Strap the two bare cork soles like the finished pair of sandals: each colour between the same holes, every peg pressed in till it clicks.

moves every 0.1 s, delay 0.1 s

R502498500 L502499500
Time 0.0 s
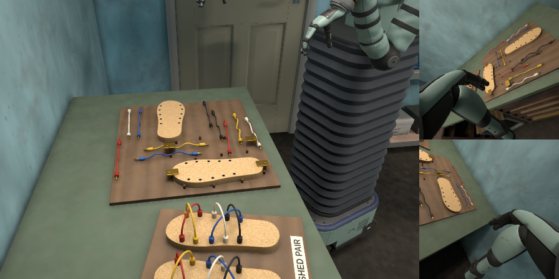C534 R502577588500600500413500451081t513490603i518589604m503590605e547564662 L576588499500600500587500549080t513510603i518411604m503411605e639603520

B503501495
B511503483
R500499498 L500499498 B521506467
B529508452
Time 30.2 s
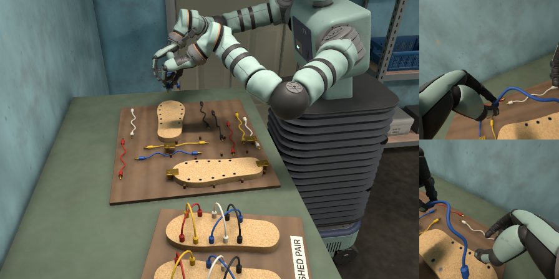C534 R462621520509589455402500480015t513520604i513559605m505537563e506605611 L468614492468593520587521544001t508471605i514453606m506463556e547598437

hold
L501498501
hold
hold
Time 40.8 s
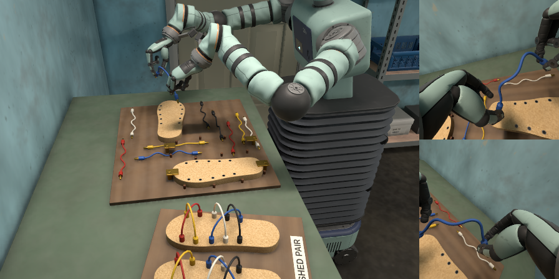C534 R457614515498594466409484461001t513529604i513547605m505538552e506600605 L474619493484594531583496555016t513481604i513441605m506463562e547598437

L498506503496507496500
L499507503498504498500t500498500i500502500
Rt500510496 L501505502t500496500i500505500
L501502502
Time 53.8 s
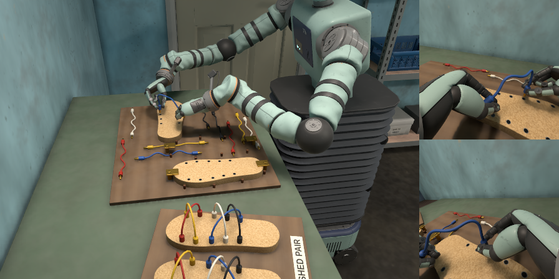C534 R456643512532551420407501464001t513529604i514547605m505538552e517628608 L474642497450565557576500565000t512468605i514456606m505464561e565621433

Lt501495498i501506498m500499500
Lt501491497i502510497m500500498
Lt501489496i502512495m500500497
R502496501
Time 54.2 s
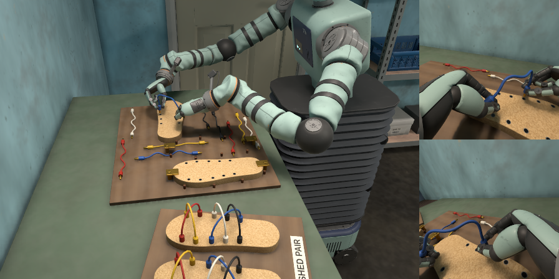C534 R456643512532551420407501464001t513529604i514547605m505538552e517628608 L474642497450565557576500565000t513467604i514458605m505464561e565621433

R502495501 L502496499t501491497i501508497
R501491502501500501500 L505493497t501496499i501502499m500500501
R501486502503500502500 L507489495t501500500i500498501
R502481501506499505500 L507484493t500501500
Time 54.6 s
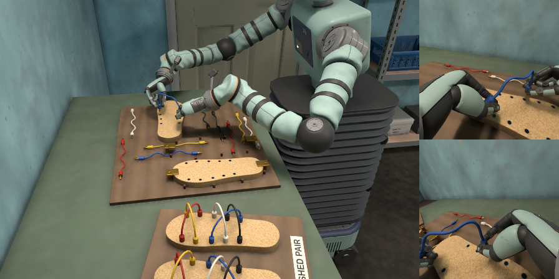C534 R456641513531553421407501464001t513529604i514547605m505538552e515626609 L475641496450565557576500565000t512467604i514458605m505464560e566619432

R502477501508499507500 L507480493499500499500t500502500i500498501
R503474502511499509500 L505478496496500497500t500503500i500498500
R503473502513499510500 L501476499494500495500t500506500i499493500m500500501
R502474503513500510500 L498476501493500493500t500511500i498485500
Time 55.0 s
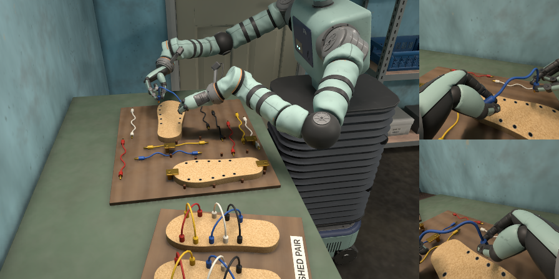C534 R456632513525567430407495462001t513529604i514547605m505538552e511618610 L477633493452569554576500566000t512470604i514456606m505464560e564611429

R502474503513500511500 L497476502491500492500t500512500i498484499m500500502e478476504
R503474503513500512500 L497476502490500492500t500507500i499490498
R503474502513501511500 L498477502490500491500t500502500
R503477502512501510500 L498479502491500492500
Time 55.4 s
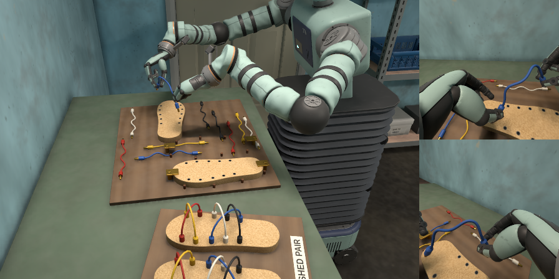C534 R456622514511583445409487461001t513529604i514547605m505538552e507608610 L476623493461581544575500566015t512481604i513442605m505464562e555601432

R503480502510501508500 L498481502492500494500
R502485501507501506500 L499487502494500495500
R502490501504500504500 L500491502496500497500
R502495501502500502500
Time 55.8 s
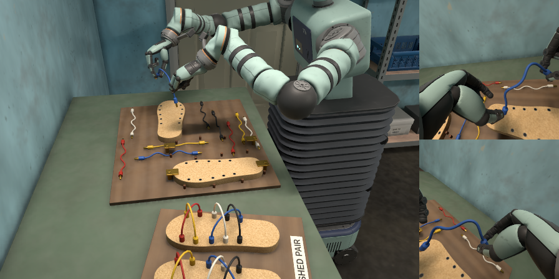C534 R457615515501590457410482460001t513529604i514547605m505538552e506602608 L475617493469588535575500566015t512480605i513441605m505464562e550595434

R501497501
L501498501
hold
hold
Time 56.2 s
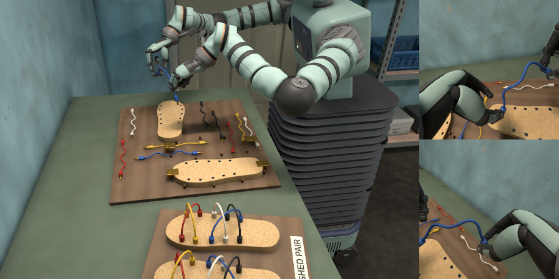C534 R457614515500591458410481460001t513529604i514547605m505538552e506602608 L475617493470589534575500566015t512480605i513441605m505464562e549595435

hold
hold
hold
hold
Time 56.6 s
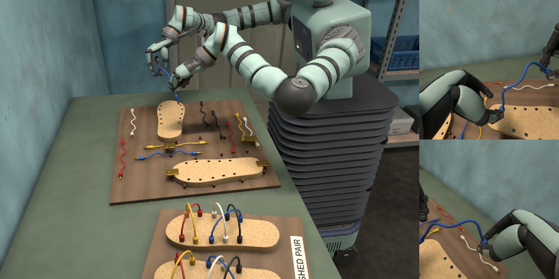C534 R457614515500591458410481460001t513529604i514547605m505538552e506602608 L475617493470589534576500566015t512480605i513441605m505464562e549595435

hold
hold
hold
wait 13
L500501501498501498500
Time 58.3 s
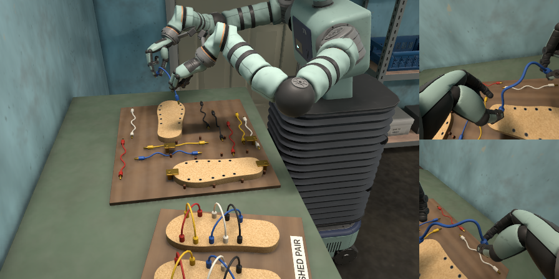C534 R457614515500591458410482460001t513529604i514547605m505538552e506602608 L475617493470589535575500566015t512480605i513441605m505464562e549595435

L499504502495501497500
L498507503492501496500
L498511504491502495500
L498512504493502496500
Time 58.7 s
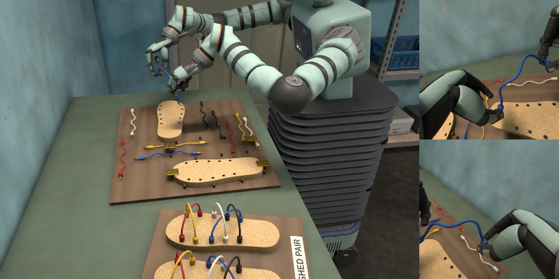C534 R457614515500591458410482460001t513529604i514547605m505538552e506602608 L474621493476594525577502564015t512480605i513441605m505464562e546595437

L498511504495501498500t500496500i500501500
L499507502t500494500i500504500
Lt500494500
L501500501t500495500i500504500
